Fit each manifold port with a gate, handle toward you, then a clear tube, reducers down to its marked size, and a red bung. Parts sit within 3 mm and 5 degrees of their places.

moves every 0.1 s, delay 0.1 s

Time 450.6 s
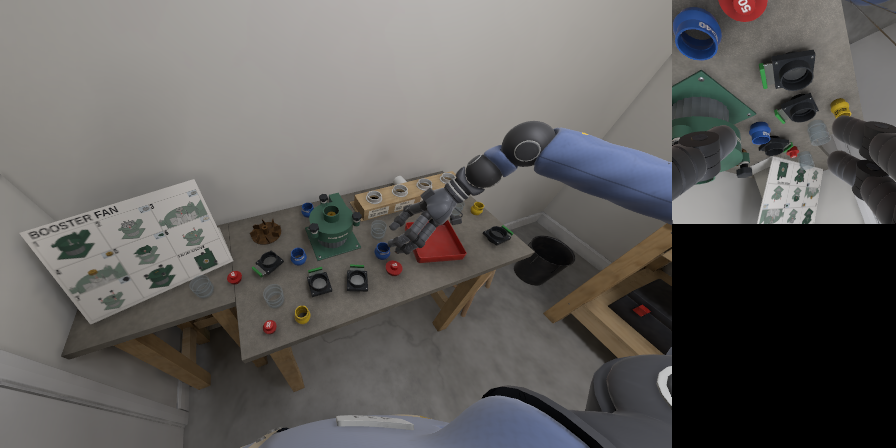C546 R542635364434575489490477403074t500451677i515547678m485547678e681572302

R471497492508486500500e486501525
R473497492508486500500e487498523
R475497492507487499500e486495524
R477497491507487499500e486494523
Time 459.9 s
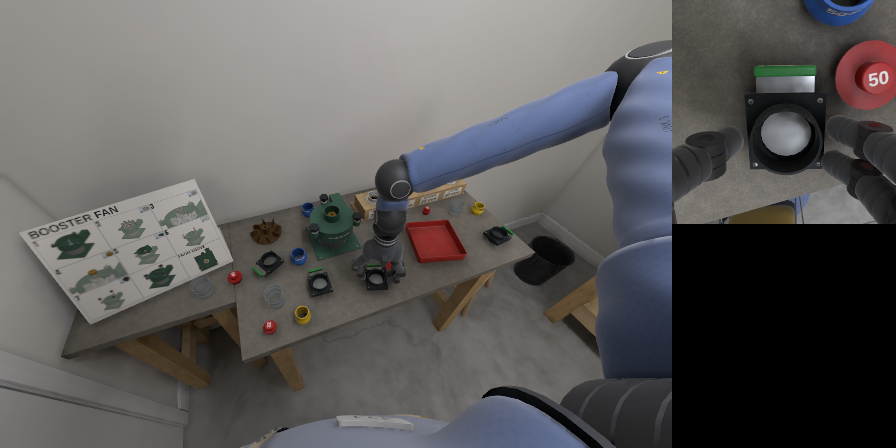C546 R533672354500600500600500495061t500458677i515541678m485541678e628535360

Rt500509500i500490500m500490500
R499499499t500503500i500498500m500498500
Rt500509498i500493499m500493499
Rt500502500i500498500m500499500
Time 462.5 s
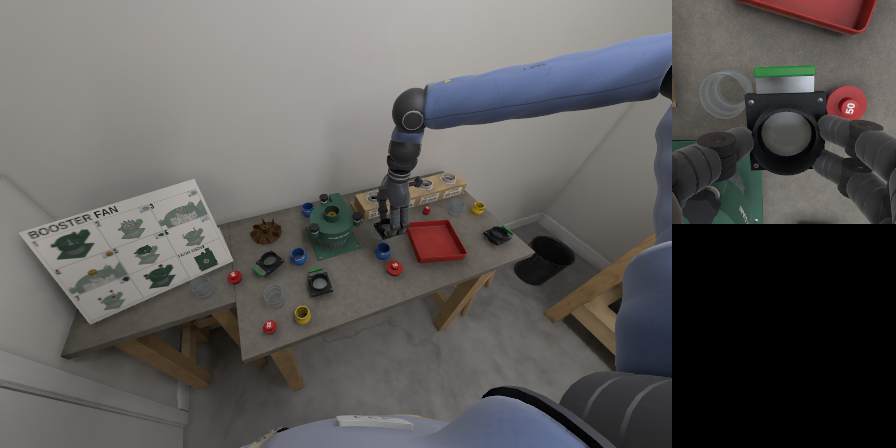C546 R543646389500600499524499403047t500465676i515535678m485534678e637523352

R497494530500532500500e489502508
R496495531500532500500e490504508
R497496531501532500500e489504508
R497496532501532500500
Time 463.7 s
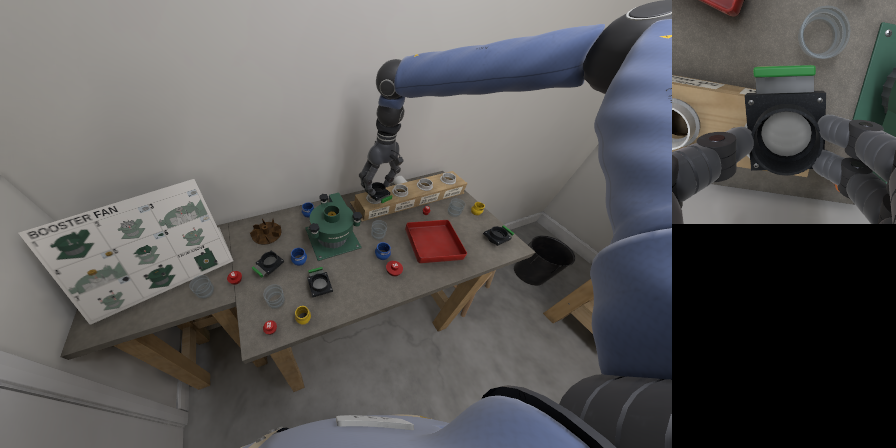C546 R541644434500600499409499459047t500465676i515535678m485534678e618524363

R499505523501513500500
R500508515501508499500
R500510508
R499506502501500500500
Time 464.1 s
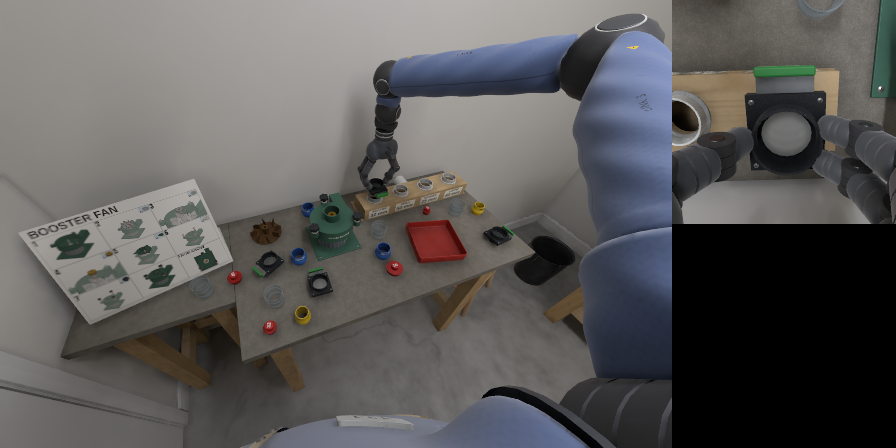C546 R541647443500600499403500474047t500465676i515535678m485534678e612528367

R499501499
hold
hold
hold
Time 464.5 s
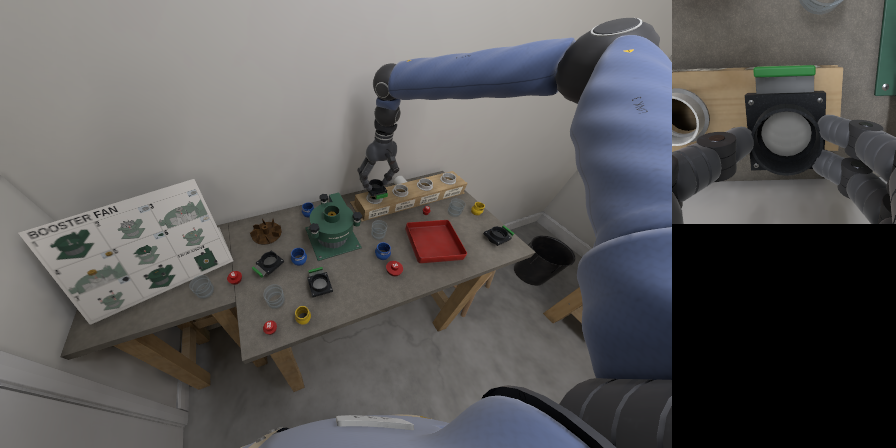C546 R541648443500600500403500474047t500465676i515535678m485534678e612529367

R499499499
R500500499
R500501498
R500502498
R500502498
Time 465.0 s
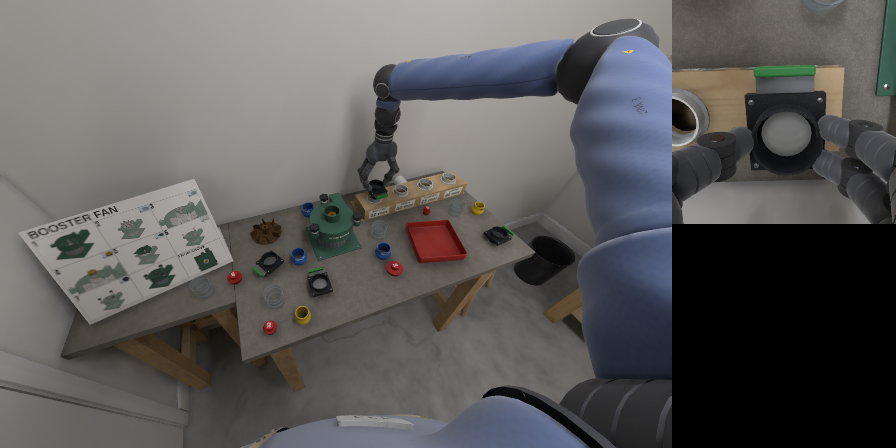C546 R541649443500600500403500474047t500465676i515535678m485534678e612530367

R500502498
R499502498
R499503499
R499503499
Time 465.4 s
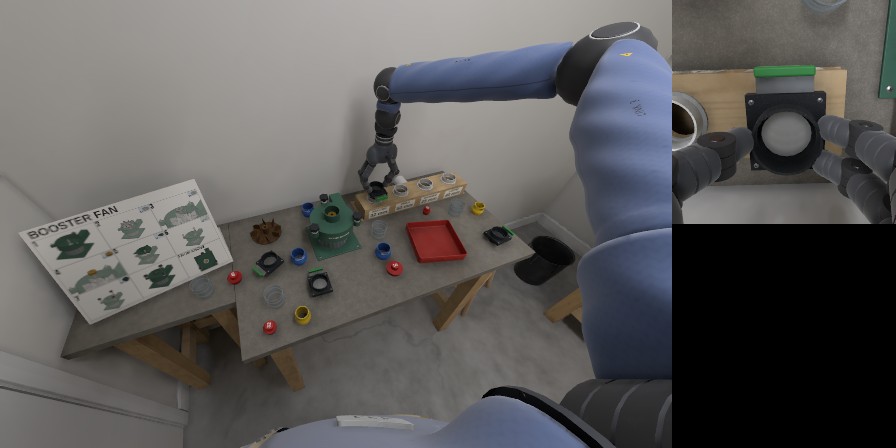C546 R541651443500600500403500474047t500465676i515535678m485534678e612531367

R499503499
R499503499
R499503499
R499503499e496502502
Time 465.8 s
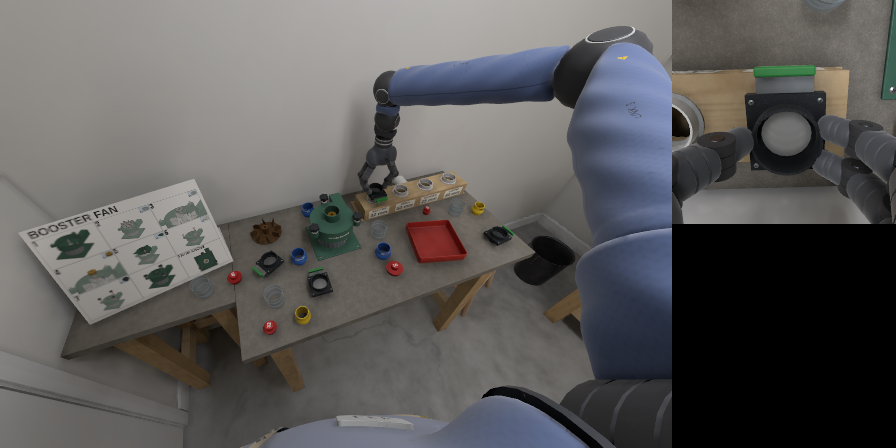C546 R541653443500600500403500474047t500465676i515535678m485534678e612532368

R499504499
R499503498
R499503498
R499502499
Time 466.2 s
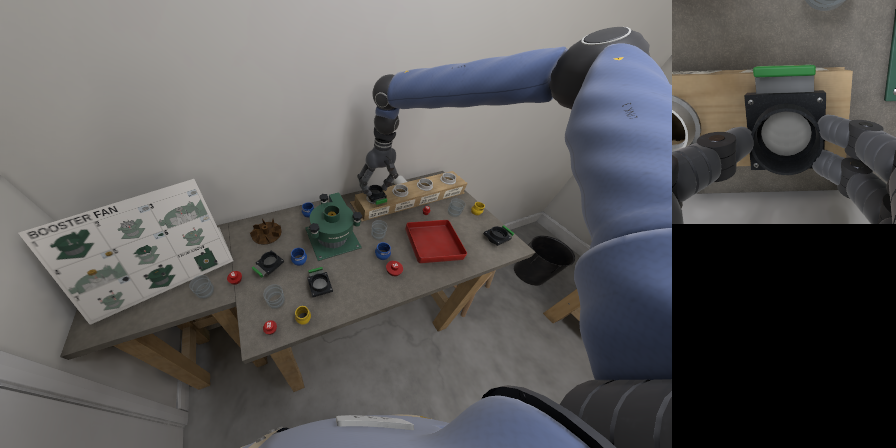C546 R541655443500600500403500474047t500465676i515535678m485534678e611533368

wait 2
Rt500510498i500491499m500492499
R499499499t500501500i500499500m500499500
Rt500499500i500501500m500501500
R499498499t500498500i500503500m500503500
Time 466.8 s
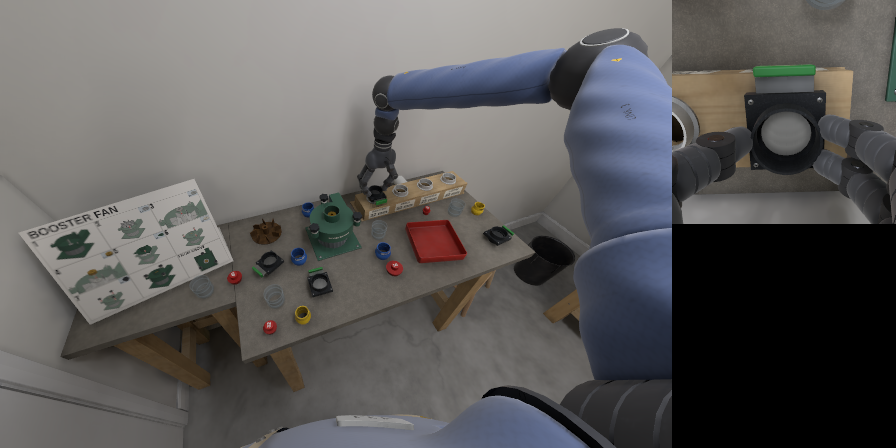C546 R541656443500600500403500474050t500464676i515536678m485535678e611533368

Rt500497500i500504500m500504500
Rt500492500i500508500m500508500
Rt500490500m500508500
R500498498t500493500
hold
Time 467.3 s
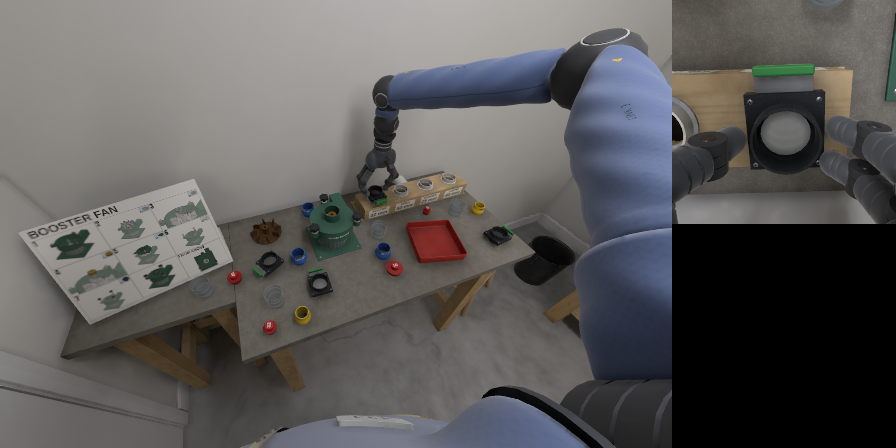C546 R541656443500600500403500474064t500456676i515543678m485542678e611533368

R499497499t500497500i500504500m500504500
R499490499
R501483498
R509479495500497500500i500501500
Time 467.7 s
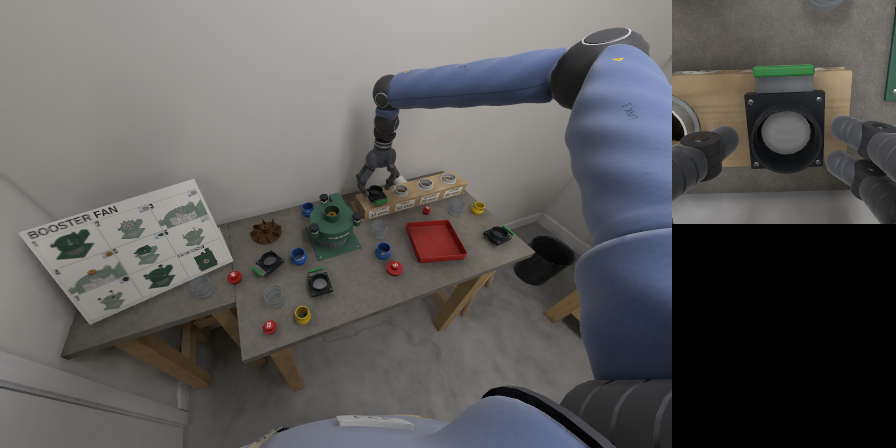C546 R541654443500600500403500474072t500452676i515547678m485546678e612532368

R518480491500493500500
R532485487500489500500
R544491483500485499500e532492482
R553497479500480499500e538492477
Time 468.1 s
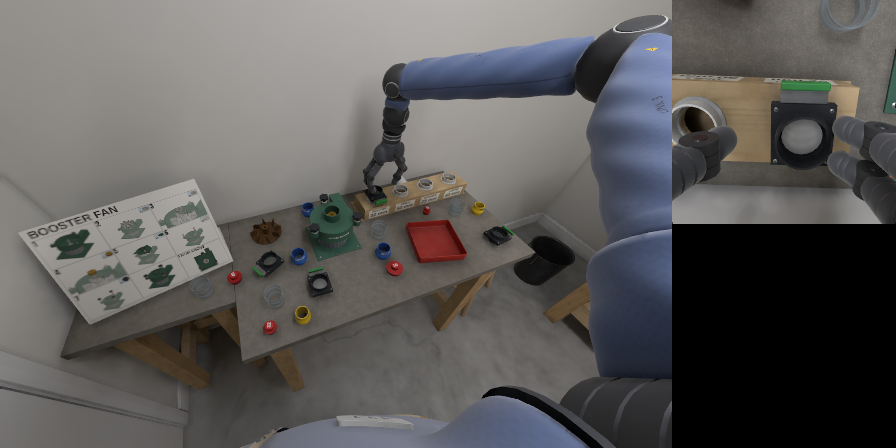C546 R549647440500600500406500465074t500451676i515547678m485547678e620528363

R557500477500475500500e542495473
R560502476499472500500
R561503477500470499500
R559504477500469499500
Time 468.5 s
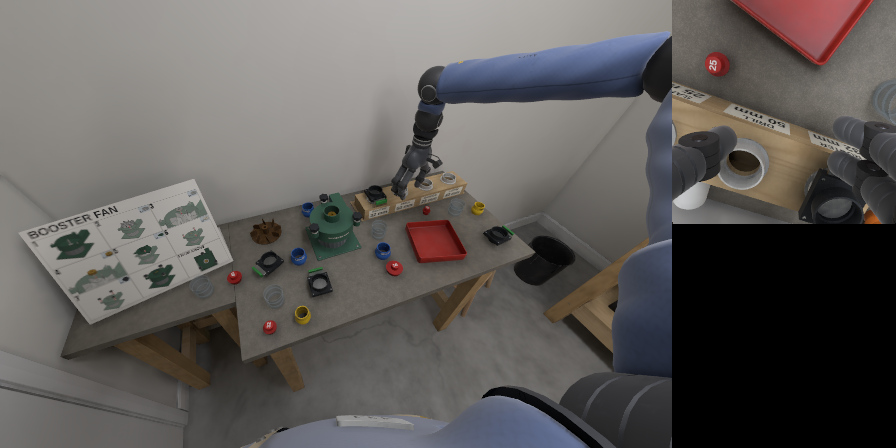C546 R573647431500600500424500435074t500451676i515547678m485547678e638525351

R558505477500468499500e536501469
R557505477500468499500e533500469
R557504478500468499500e532502468
R558505477500468499500e534514466
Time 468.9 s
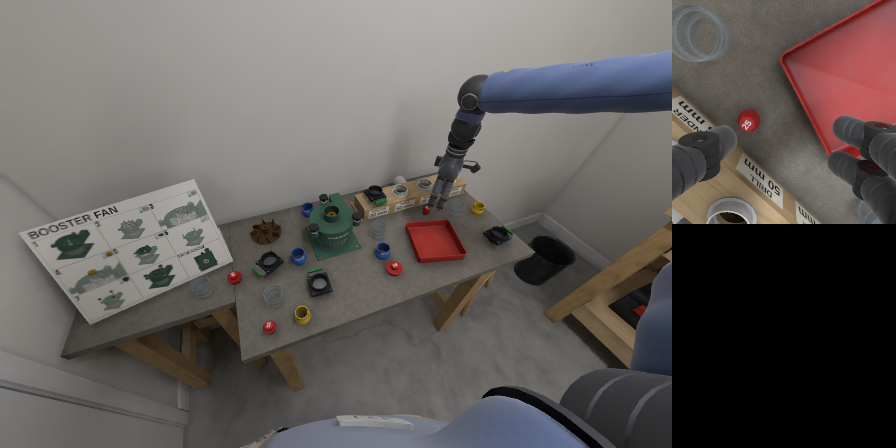C546 R600651421500600500467500406074t500451676i515547678m485547678e658525333

R558505477500469499500e534520465
R556506478500472499500
R552506480500475499500
R547507481500478499500
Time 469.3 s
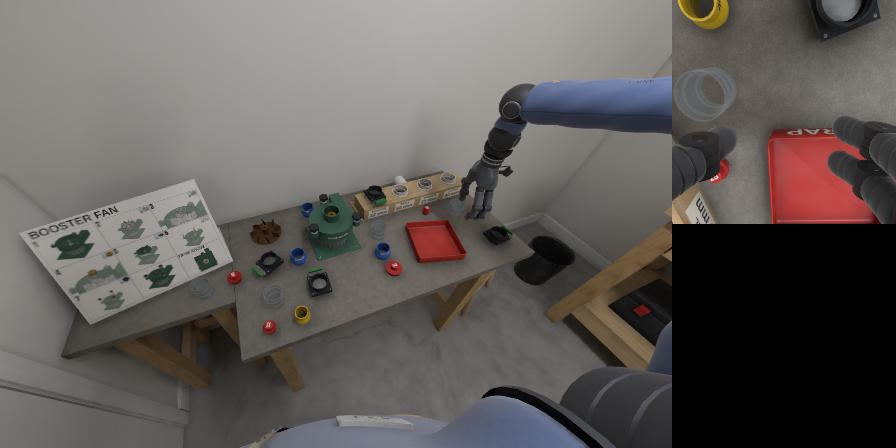C546 R622653413499600500505501400074t500451676i515547678m485547678e669531321

R542508483500481499500e518519476
R537509485500485499500
R534510486500488499500
R528511489500491499500
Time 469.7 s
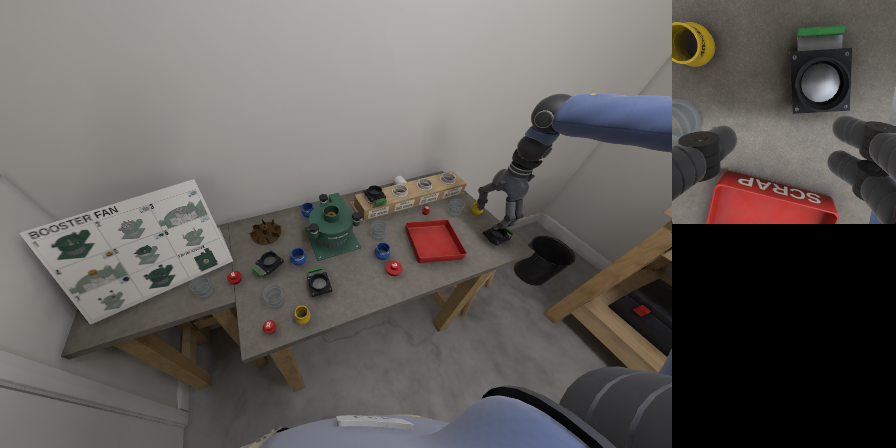C546 R640658406500600500533500406074t500451676i515547678m485547678e677537310

R521513491500493499500
R513514493
R506514496500499500500e501512500
R502508498e501511500
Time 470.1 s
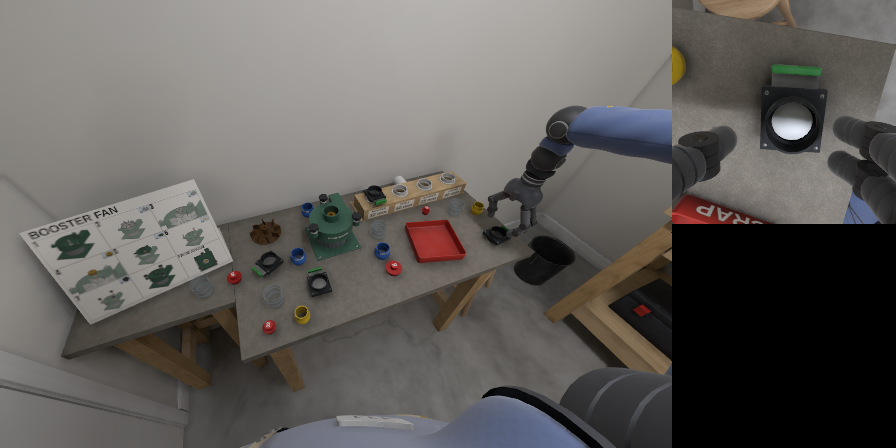C546 R650663403500600500543500410074t500451676i515547678m485547678e680540305

hold
hold
hold
hold
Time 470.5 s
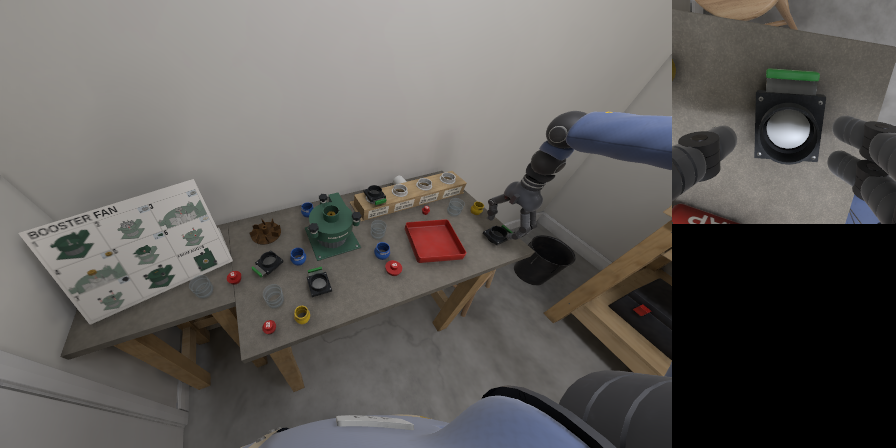C546 R651666402500600500543500410074t500451676i515547678m485547678e681543304

hold
R499499498
R498499497
R498501496
R498504496
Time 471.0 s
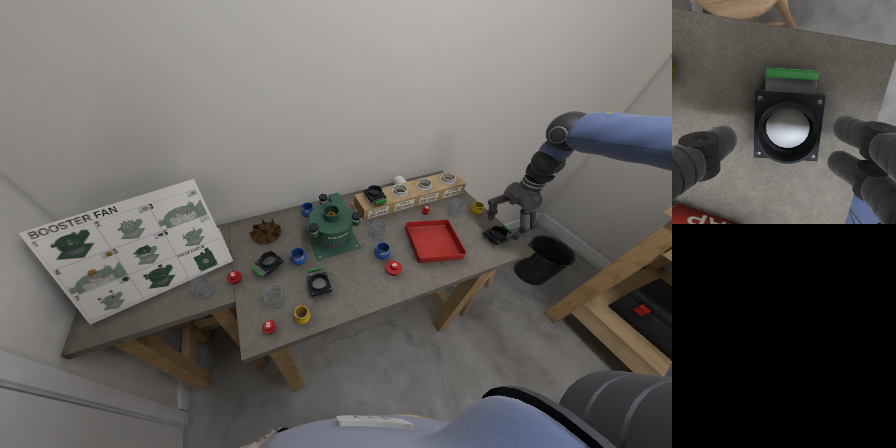C546 R650666402500600500543500410074t500451676i515547678m485547678e681543304

R498509497
R498511498t500504500i500496500m500496500
R499509499t500505500i500495500m500495500
R499506499t500505500i500495500m500495500
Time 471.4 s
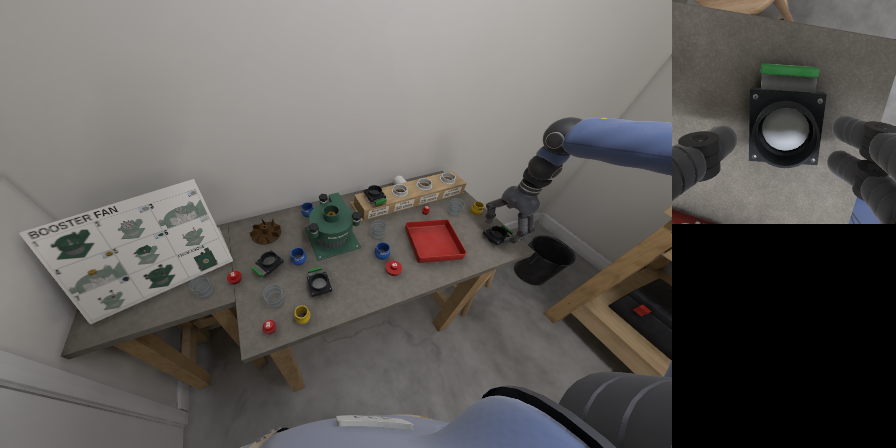C546 R650670401500600500543500410073t500452676i515547678m485547678e681544305

R499503499t500505500i500495500m500495500
Rt500503500i500498500m500498500
Rt500509499i500493499m500493499
Rt500502500i500498500m500498500
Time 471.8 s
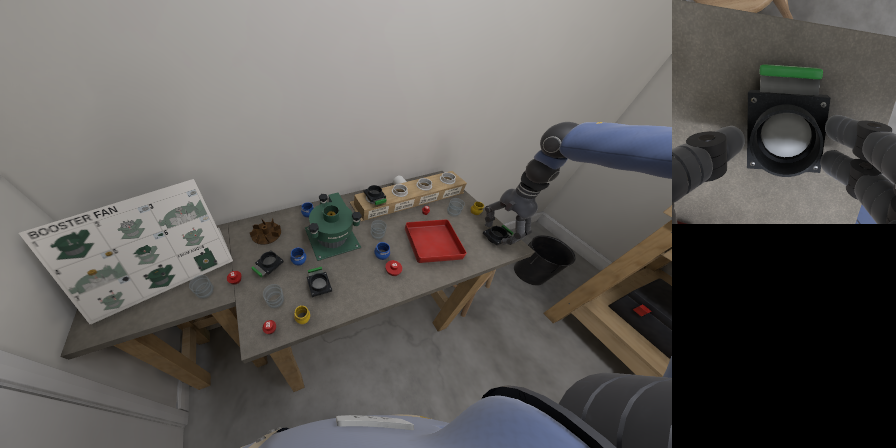C546 R650672401500600500543500410061t500458676i515541678m485541678e680544305

Rt500508499i500493499m500493499
Rt500504501i500494501m500495501
Ri500495500m500491500
Rt500503500i500498500m500498500
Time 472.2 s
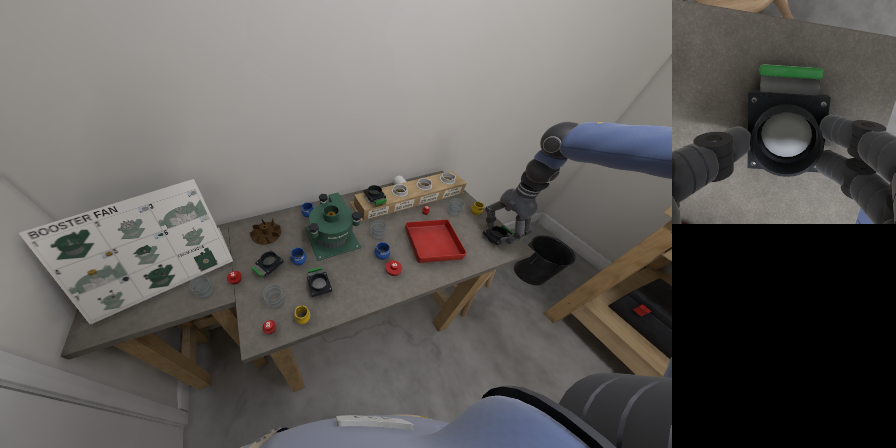C546 R650672401500600500543500410051t500463676i515537678m485536678e680544305

Rt500511497i500492498m500493498
Rt500519494i500487497m500488497
Rt500520494i500486496m500486496
Rt500520494i500484496m500484496
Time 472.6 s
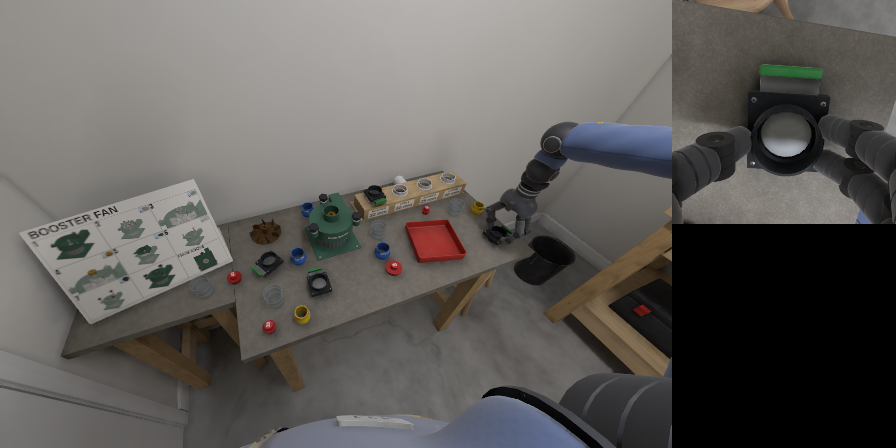C546 R650672401500600500543500410049t500465676i515536678m485536678e680544305

hold
Ri500483496
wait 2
R499490500500502500500
R498482503500504500500
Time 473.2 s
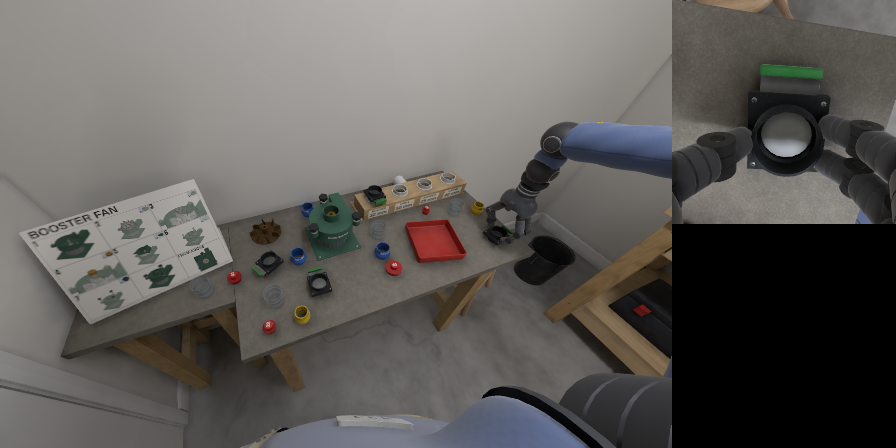C546 R650672401500600500543500410048t500465676i515536678m485536678e680544305

R494476513500508500500
R490475523500514500500
R486475535500521500500e480488533
R483476542500527500500
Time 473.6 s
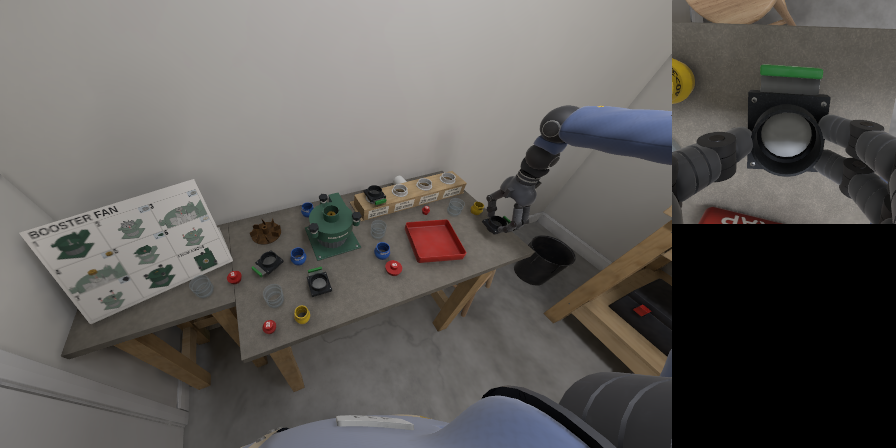C546 R647663409499600500528500404048t500465676i515536678m485536678e678542309

R483478545500530499500
R484481542500531499500
R484483540500531500500
R484483539500532500500e470497536
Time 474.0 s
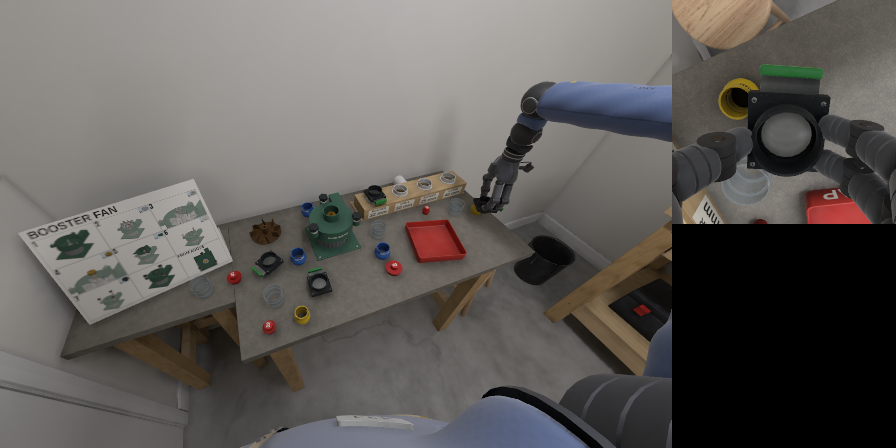C546 R641655427500600499484499401048t500465676i515536678m485536678e668538324

R485484539500532500500e468497536
R484485541501531500500
R484486541501531499500
R483488541500531499500e457501539
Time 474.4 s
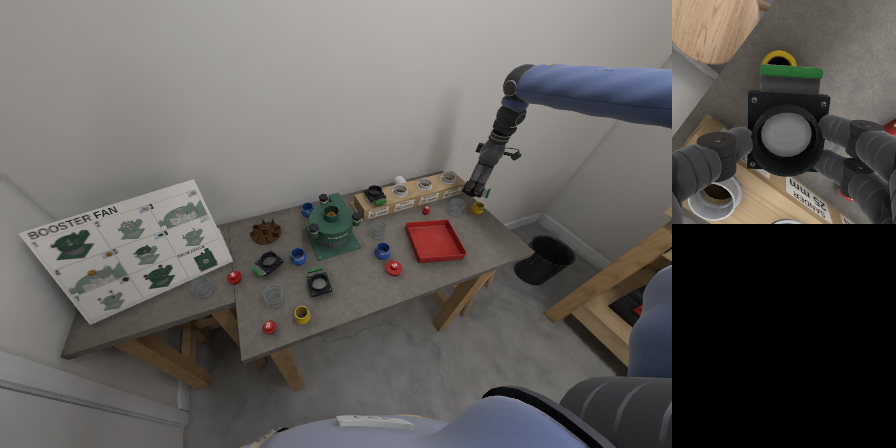C546 R635649445499600500441499419048t500465676i515536678m485536678e655536338

R484488540500528499500e453495538
R485490538501524499500e452502538
R486492535501520499500e454510534
R487496530501517500500e454513532
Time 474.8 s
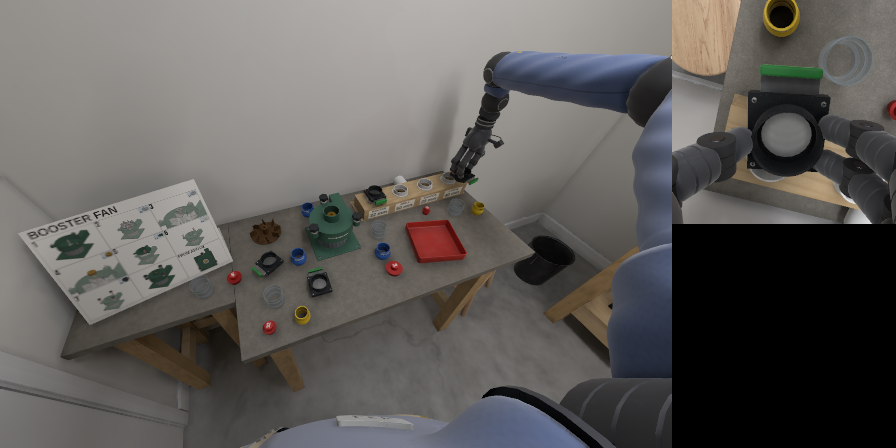C546 R629646462500600499414499448048t500465676i515536678m485536678e638535353

R490500526501513500500
R492503521501509499500
R494507513501505499500
R496509506
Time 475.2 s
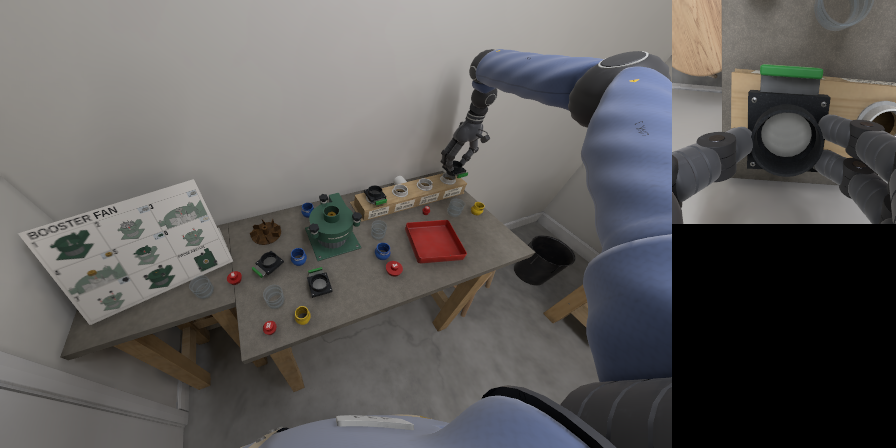C546 R625647473500600500407500464048t500465676i515536678m485536678e622539363

R498505501
hold
hold
R499499497
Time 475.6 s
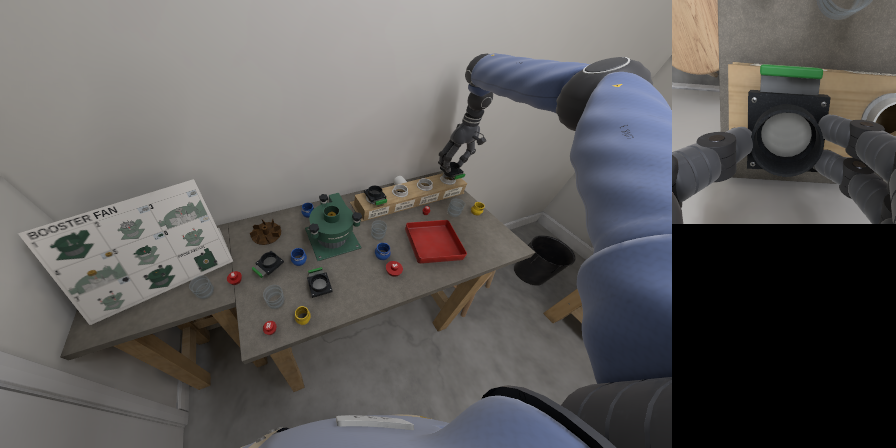C546 R625649474500600500407500464048t500465676i515536678m485536678e618542365

R499501497
R499503496
R499503496
R499503496
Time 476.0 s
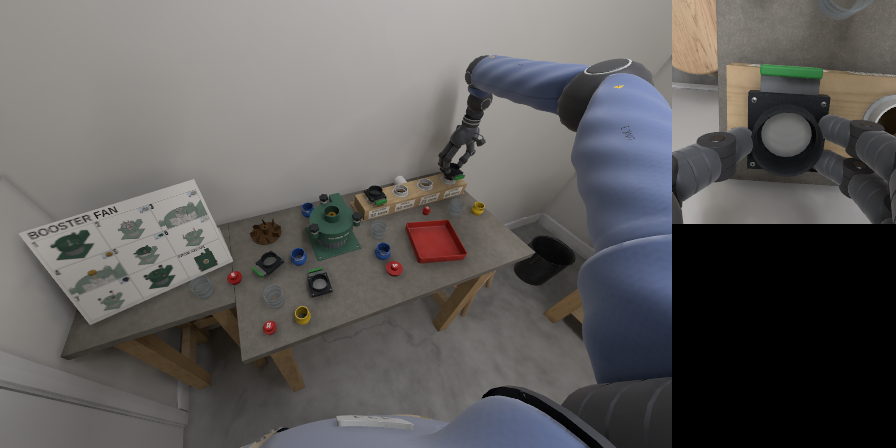C546 R625651474500600500407500464048t500465676i515536678m485536678e619542365

R499503497
R499504498
R499503498
R499503498
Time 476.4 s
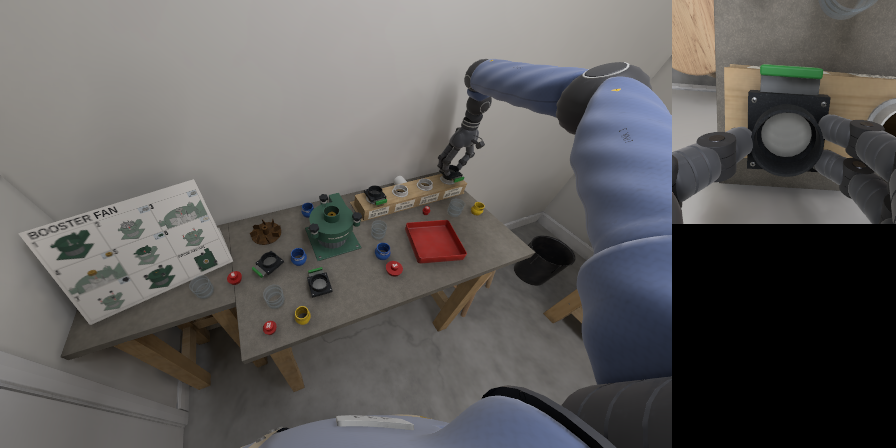C546 R625653474500600500407500464048t500465676i515536678m485536678e619544365

R499503497
R499503497
R499503497
R498504498
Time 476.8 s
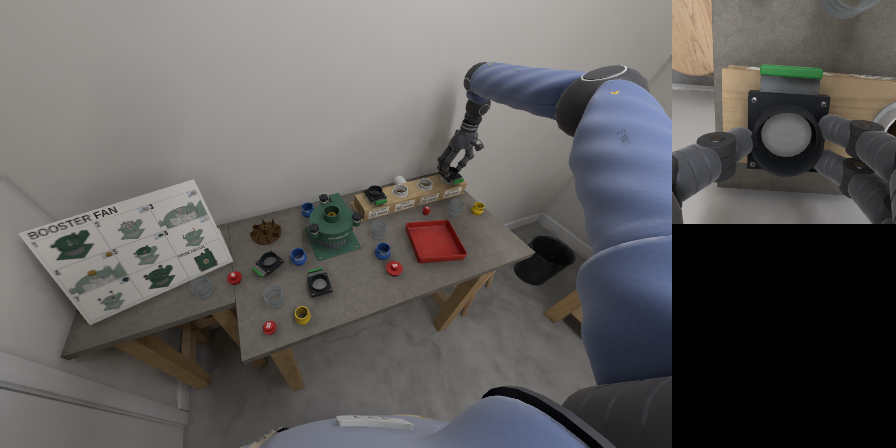C546 R625655474500600500407500464048t500465676i515536678m485536678e620545365

R499503498
R499502498
hold
hold
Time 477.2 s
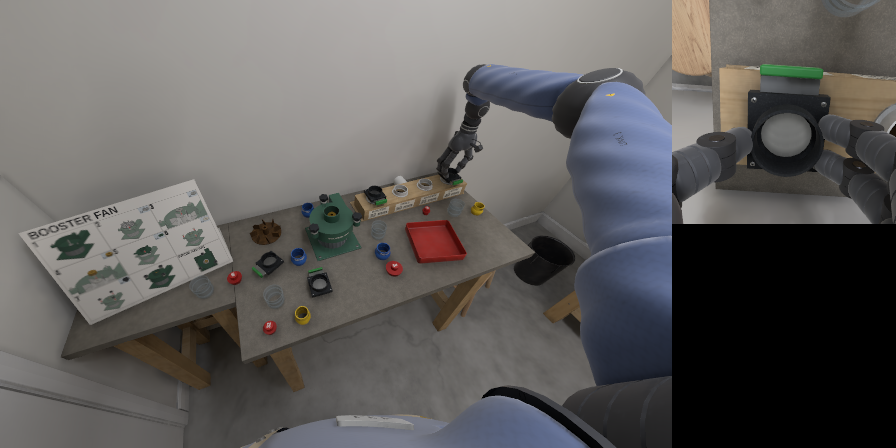C546 R625656474500600500407500464048t500465676i515536678m485536678e619546366

R499501497t500510498i500491498m500491498
R499500497t500499500i500499500m500499500
R499499497t500499500i500502500m500502500
R499498497t500498500i500503500m500503500
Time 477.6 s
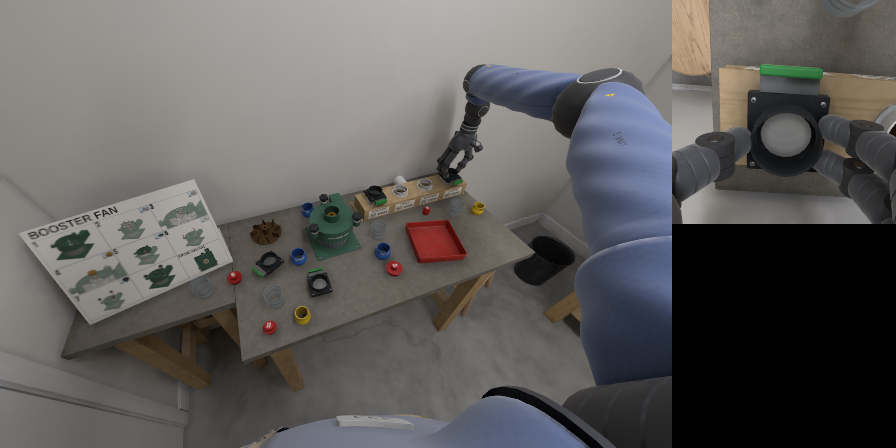C546 R625656474500600500407500464050t500463676i515536678m485536678e619546366

Rt500497500i500505500m500505500
Rt500492500i500508500m500508500
Rt500491500
hold
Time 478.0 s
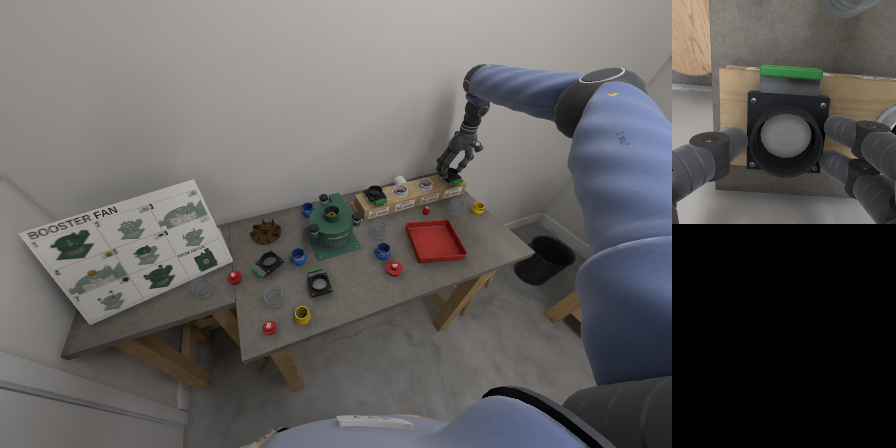C546 R625656473500600500407500464062t500458676i515542678m485542678e619546365

Rt500497500
R499498498
R499493498t500497500i500503500m500503500
R499485498
R494479493500498500500
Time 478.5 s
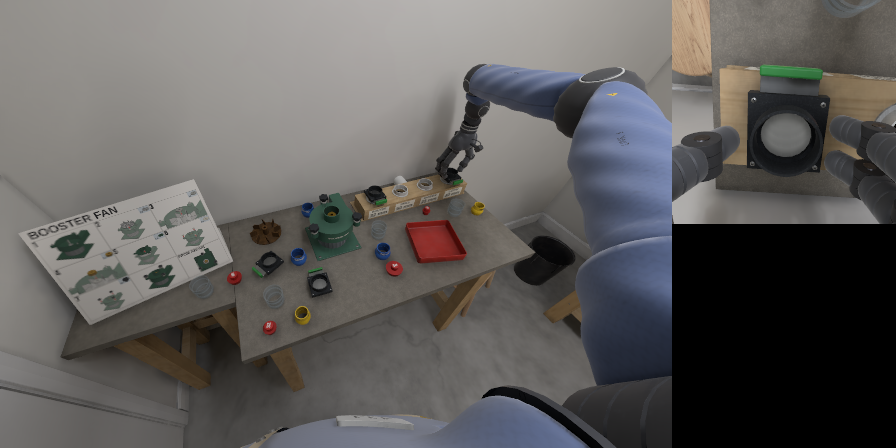C546 R625656474500600500407500464070t500453676i515545678m485545678e619545365

R486478486500494500500
R478481476500490500500
R471487467499486500500
R465492459499482500500e527488481
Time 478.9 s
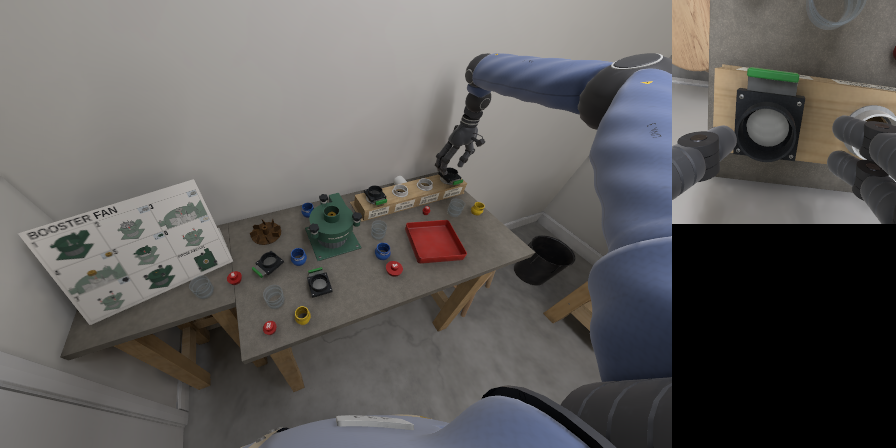C546 R620648469500600501410501457074t500451676i515547678m485547678e627539360

R460495452500478500500e529489479
R459498446499474501500e528491478
R460500444499470501500
R460502444499468501500
